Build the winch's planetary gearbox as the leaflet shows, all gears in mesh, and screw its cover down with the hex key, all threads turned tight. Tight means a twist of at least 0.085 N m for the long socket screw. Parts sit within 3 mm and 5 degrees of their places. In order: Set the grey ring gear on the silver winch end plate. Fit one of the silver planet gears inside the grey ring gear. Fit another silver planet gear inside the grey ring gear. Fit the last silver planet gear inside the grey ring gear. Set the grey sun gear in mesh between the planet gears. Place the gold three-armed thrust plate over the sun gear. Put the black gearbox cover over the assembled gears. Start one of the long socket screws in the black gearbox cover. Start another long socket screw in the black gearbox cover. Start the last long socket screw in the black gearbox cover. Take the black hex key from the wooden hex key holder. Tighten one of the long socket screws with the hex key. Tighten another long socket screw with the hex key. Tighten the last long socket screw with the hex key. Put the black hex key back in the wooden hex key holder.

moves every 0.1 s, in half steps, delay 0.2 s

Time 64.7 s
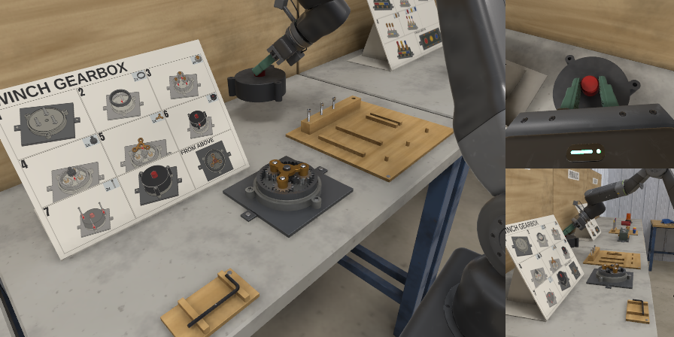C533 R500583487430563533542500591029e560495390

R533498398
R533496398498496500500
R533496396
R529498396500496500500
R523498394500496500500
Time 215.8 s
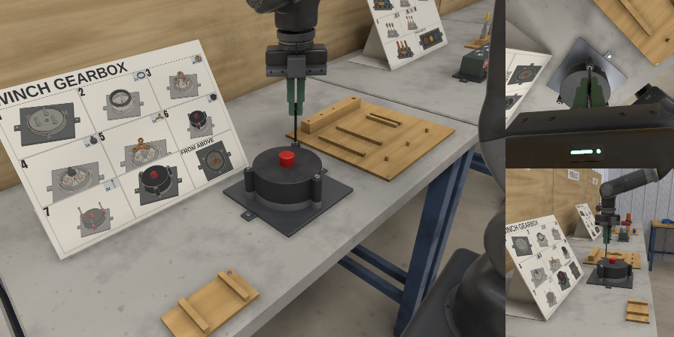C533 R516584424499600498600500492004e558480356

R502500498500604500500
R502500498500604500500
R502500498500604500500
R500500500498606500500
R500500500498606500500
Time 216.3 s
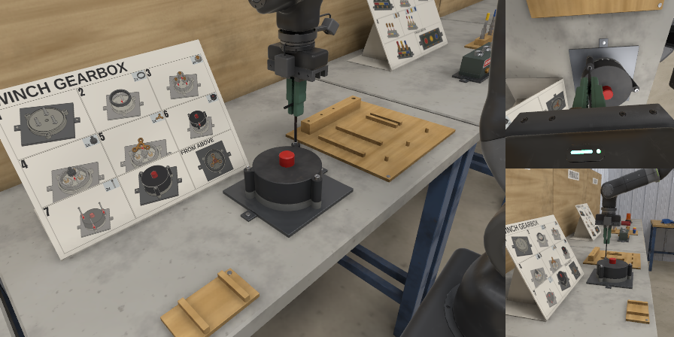C533 R516584424498600499553501415004e559479356

R500500498500604498500
R502500498500604498500
R502500498500606500500
R502500498500606500500
R502500498500604500500
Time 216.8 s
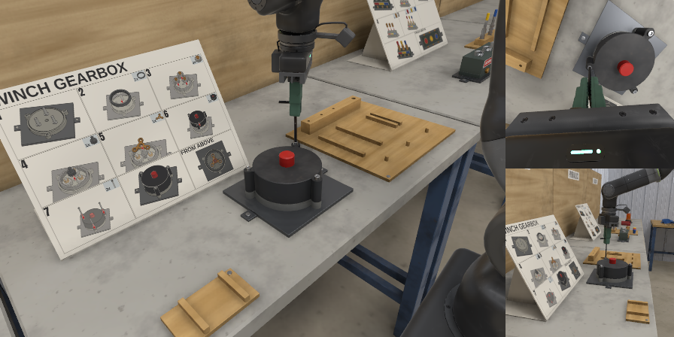C533 R516584424498600501456500410004e559479355

R502500498500604500500
R502500500498606500500
R502500500498606500500
R502500498500604500500
R502500498500604498500
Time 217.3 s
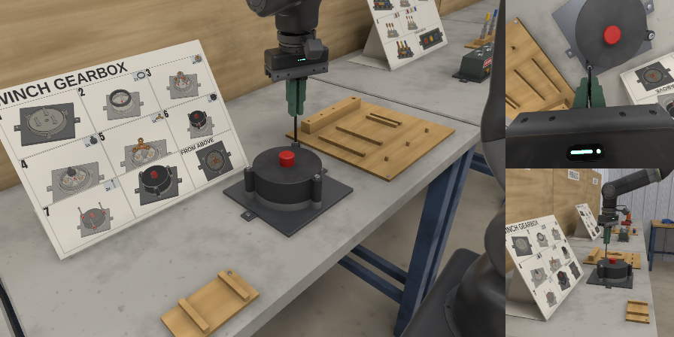C533 R516584424500600502401500489004e559479355

R502500498500606500500
R502500498500606500500
R502500498500596500500
R500496498500554500500
R500494498500510500500
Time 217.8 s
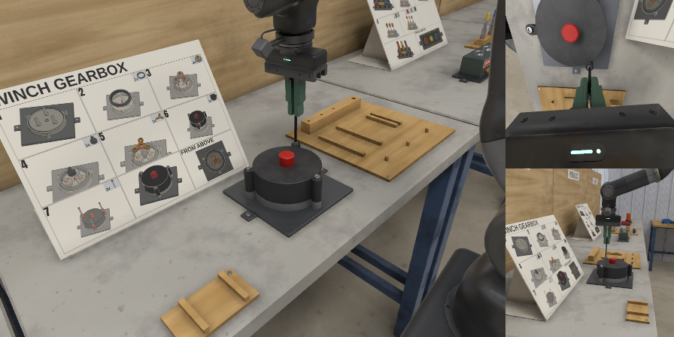C533 R516584424502600501435500576004e558479356

R502490498500494500500
R502488498500486500500
R502492498500450500500
R500498500500410500500
R500500500500394500500
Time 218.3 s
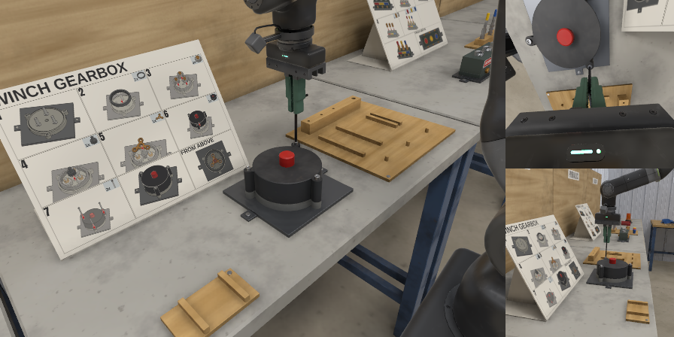C533 R516582424502600501426500567004e559479355

R502498498500390500500
R502498498500390500500
R500498498500390500500
R500500498500390500500
R502500500500390500500
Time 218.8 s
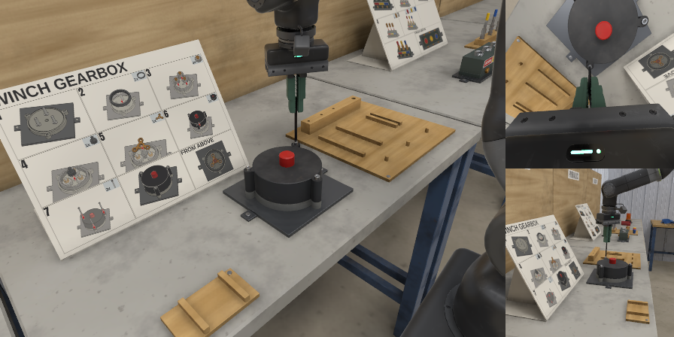C533 R516582424500600502405500470004e559479354

R502498500500388500500
R500498498500388500500
R500498498500390500500
R500500498500390500500
R502500498500390500500
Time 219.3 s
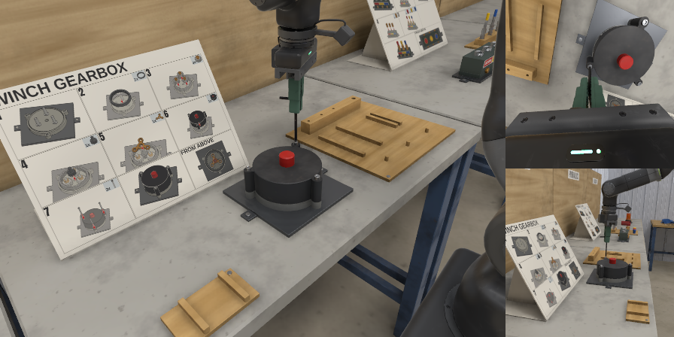C533 R516582424498600501479500402004e560479355

R502498498500390500500
R502498498500388500500
R500500498500388500500
R500498498500390502500
R502498498500390502500
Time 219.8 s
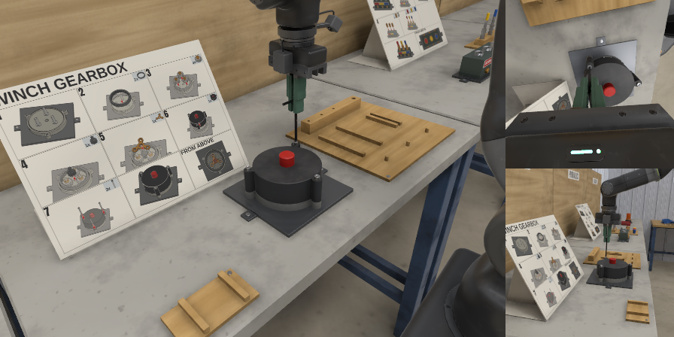C533 R516583424499600498575500434004e559479356

R502498498500390500500
R500498500500398500500
R500500500500436500500
R502504498
R502504498
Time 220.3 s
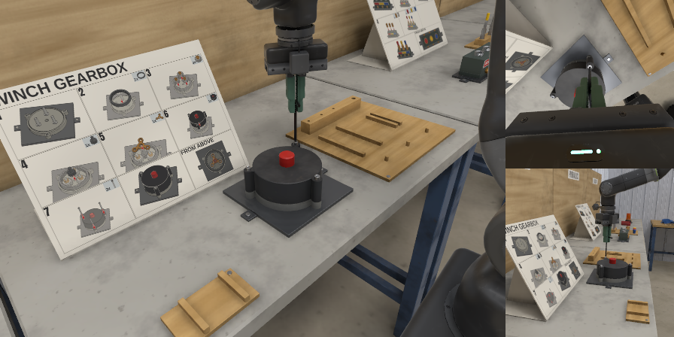C533 R516583424501600497598500520004e558480356

R502504498500504500500
R502504498500510500500
R500506498500514500500
R502504498500510500500
hold
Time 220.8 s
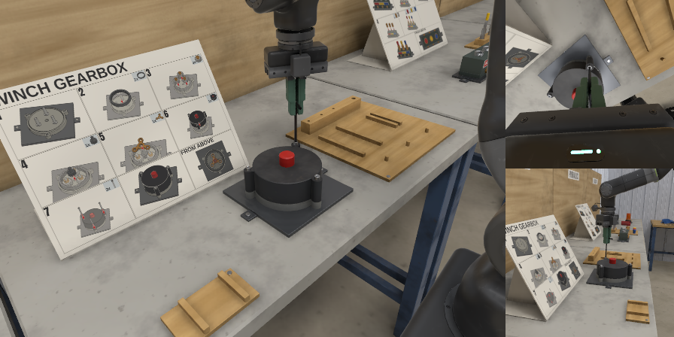C533 R516584424500600497599500513004e558480357

hold
R502500498500532500500
R502500498500560500500
R500500498500560500500
R500500498500550498500
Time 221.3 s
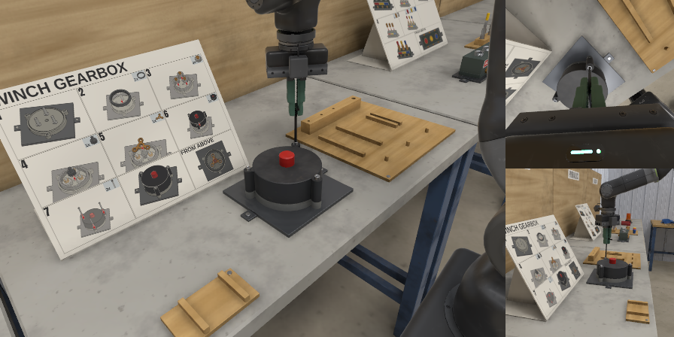C533 R516584424499600498599501484004e558480356

R500500498500546500500
R502500498500544500500
R502500498500528500500
hold
hold
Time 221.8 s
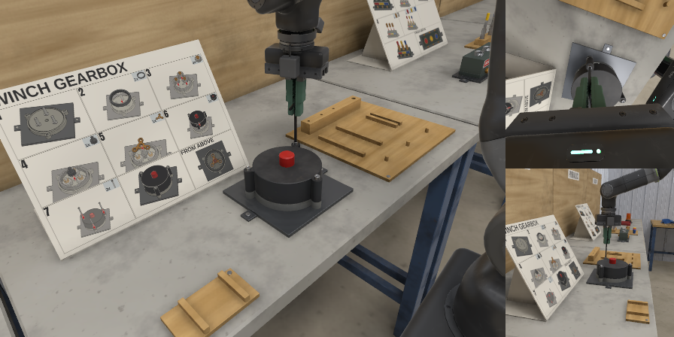C533 R516584424498600498588501452005e559480356

R502500498500494500500
R502500498500488500524
R502500498500490500500
hold
hold
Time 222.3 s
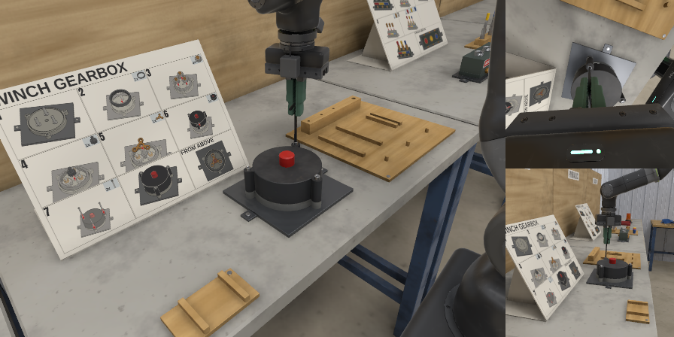C533 R516584424498600498590501457004e559480356

hold
R500498500
R500498500498502500500
R500502498496514502500
R502504498492528506500
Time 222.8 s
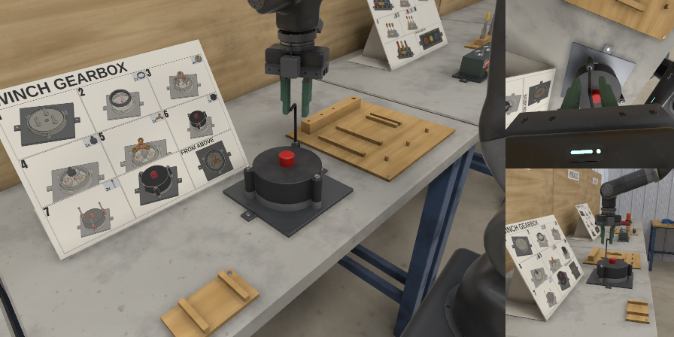C533 R516584424498600497590500457029e558480357

R502506500486540510500
R500508500484550512500
R500508498484554514500
R500508498486556516500
R502508498488556518500
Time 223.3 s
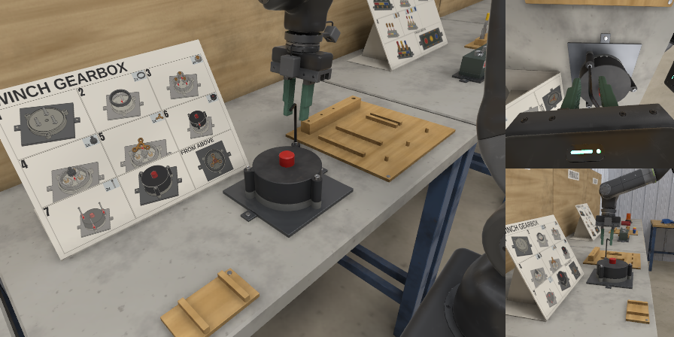C533 R516586424486598488566501425029e560480360

R502508498490554518500
R500506498492554520500
R500506498494554520500
R500508498496554522500
R500508498498554522500
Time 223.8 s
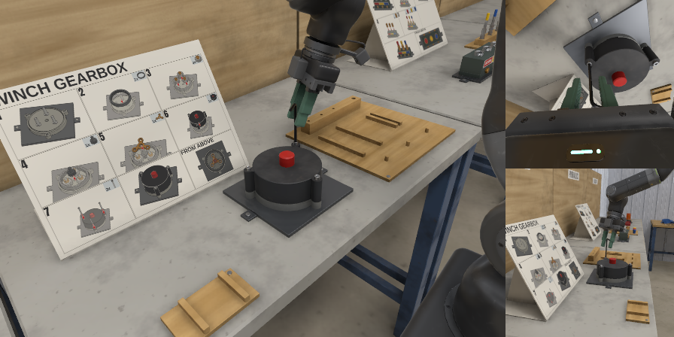C533 R516589424463593494519501402029e565479358

R502506498500554522500
R502508500502552520500
R502506500504544516500
R500504498502532512500
R500500498502516506500
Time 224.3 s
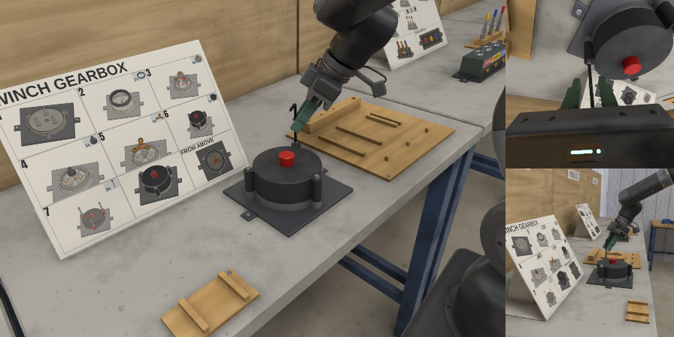C533 R516591424448584517470500405029e570477351

hold
R500500498500500500500
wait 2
R500500498502500498500
R498500498504498498471
R498500498504498498500
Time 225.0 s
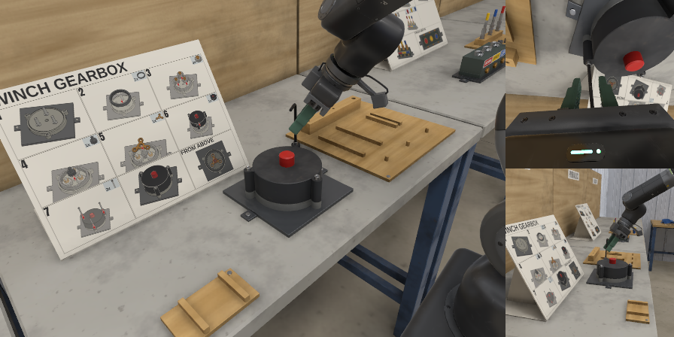C533 R516592424447582521463500407029e570476350

hold
hold
hold
hold
hold
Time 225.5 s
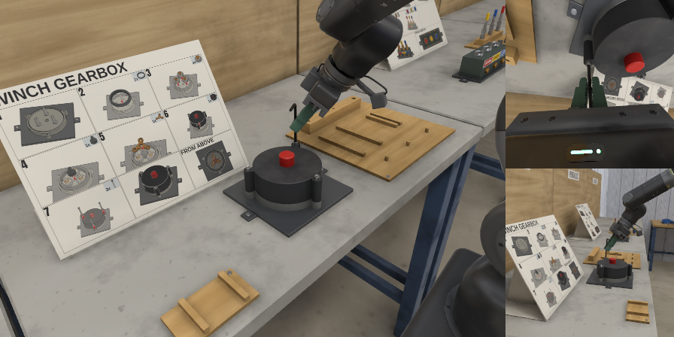C533 R516592424448582523463502407005e570476350

hold
R502482498500496500500
R500466496498494500500
R496458484490502502500
R488460470482510504500
R480478452472518508500
R475500438464526512500
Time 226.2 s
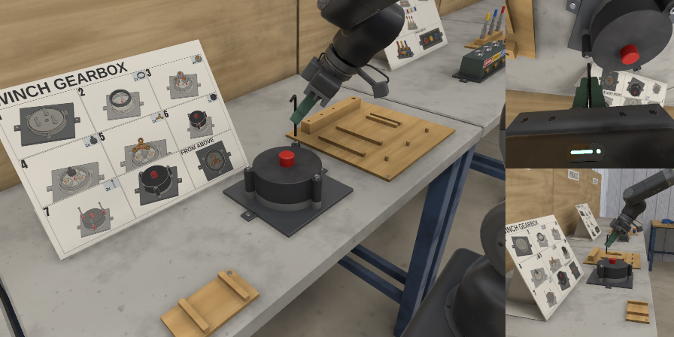C533 R515585422447583518463497407005e573475344

R469510428456530512500
R467512422452532510500
R467512420450532508500
R467512418448532506500
R467512418448534504500
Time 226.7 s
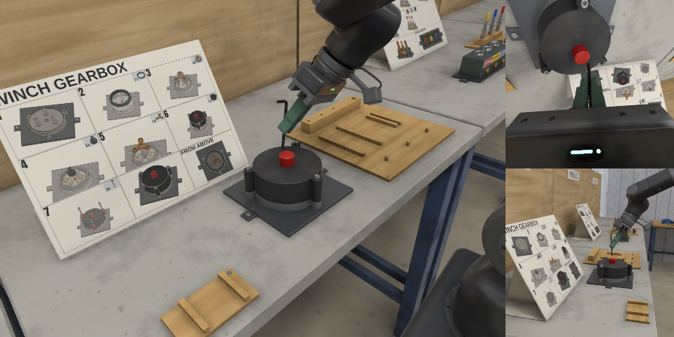C533 R507585404441581502442460428005e574475341

R467512420448534500500
R467512420446532498500
R467512420446532496500
R467510420448532494500
R469510420448530492500
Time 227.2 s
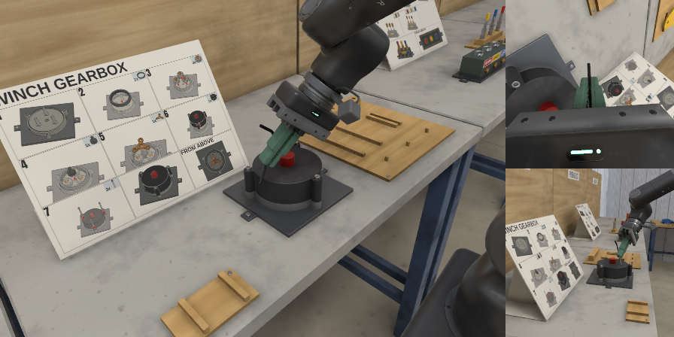C533 R497589382438576482427435477005e571475341

R469510420446530488500
R469512422446530486500
R469512422448528484500
R469510422448528482500
R469510422450528480500
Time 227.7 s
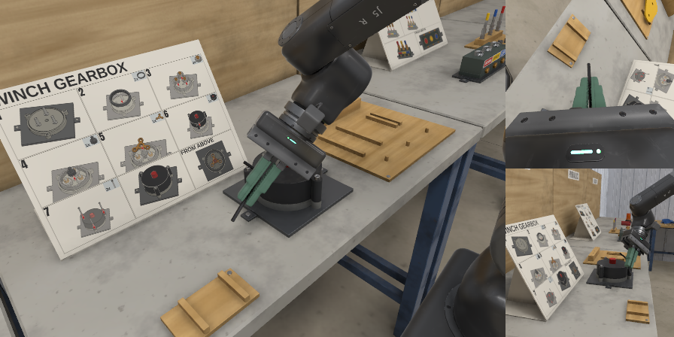C533 R488592360437569465422445531005e565476342

R471512422450528480500
R471518424450528478500
R471526428452524476500
R480552448464518482500
R488574470480510490500
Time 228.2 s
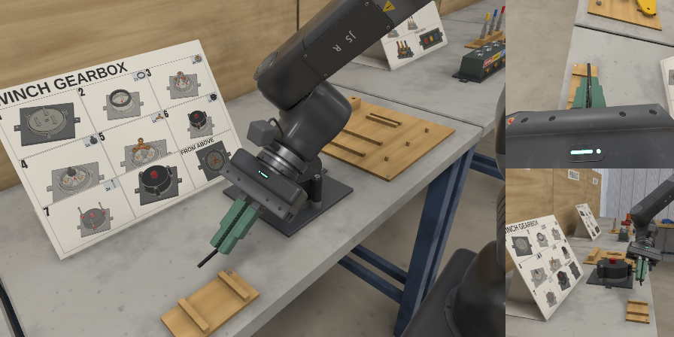C533 R480596339438561450429485569005e553479344

R494574488492504496500
R500560498
R504532502
R504510500
R504500498500500500500
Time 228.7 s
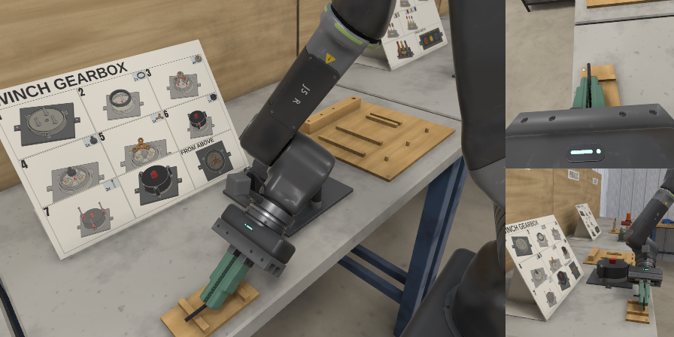C533 R477613333439558446433500575005e534488354

hold
hold
R500504502500502502500
R500508502500502502517
R502506502
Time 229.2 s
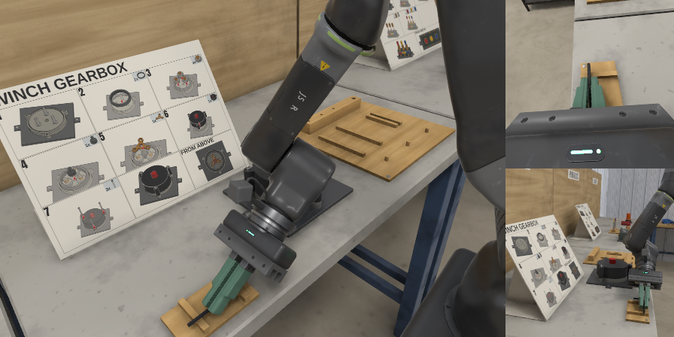C533 R477614333438557446434499575005e534488354

R502502500
hold
hold
hold
hold
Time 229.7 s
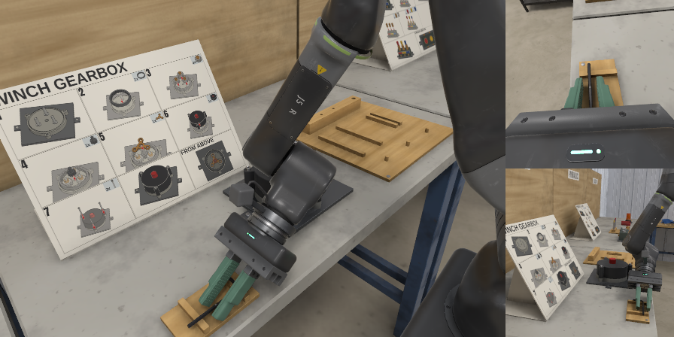C533 R477615333438557446434499575022e532489355

hold
R502474500
R504446500500500502514
R518422498
R530410498500500500537
R542410498
R548416496500500500540
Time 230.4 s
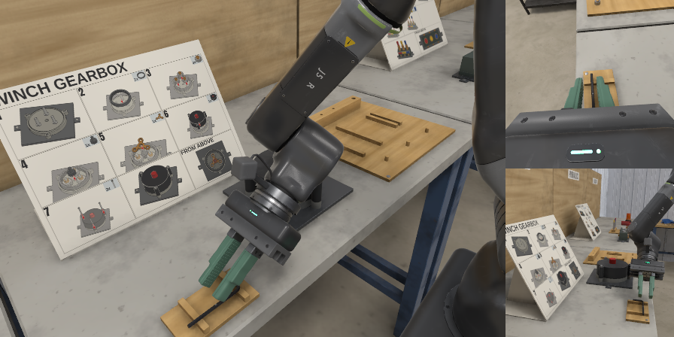C533 R481597333438557446434499575034e551480346

R542432496500500500525
R530452498
R516476500
hold
hold
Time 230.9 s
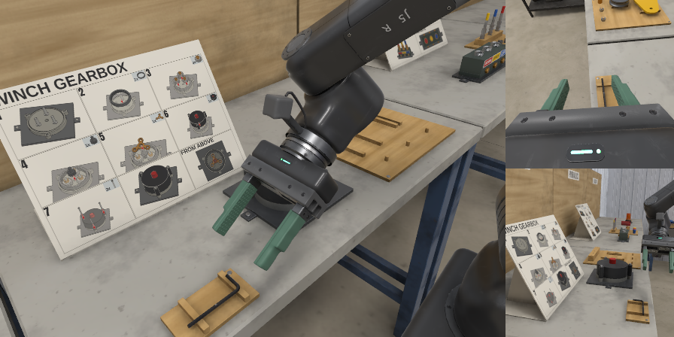C533 R490583332438557447434499575070e574474334

hold
hold
hold
R500500502
hold
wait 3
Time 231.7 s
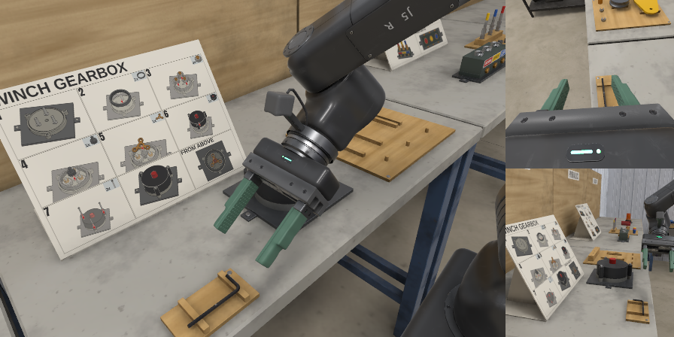C533 R490584333438557447434499575070e574474335

hold
hold
hold
hold
hold
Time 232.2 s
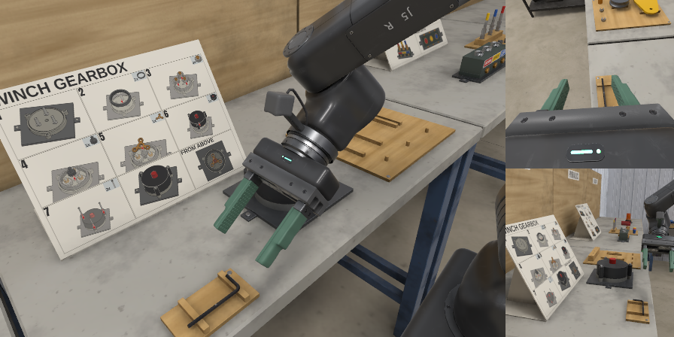C533 R490584333438557447434499575070e574474335

hold
hold
hold
hold
hold
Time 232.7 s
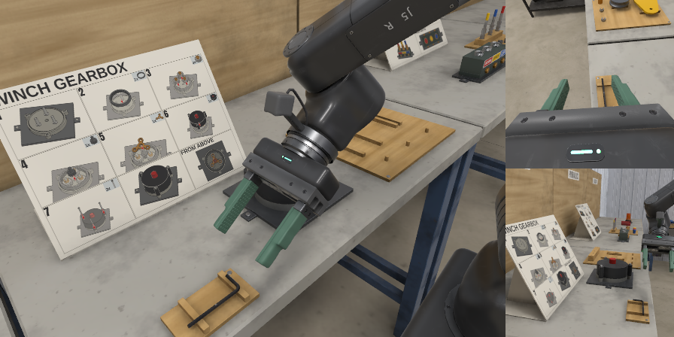C533 R490584333438557447434499575070e574474335

done
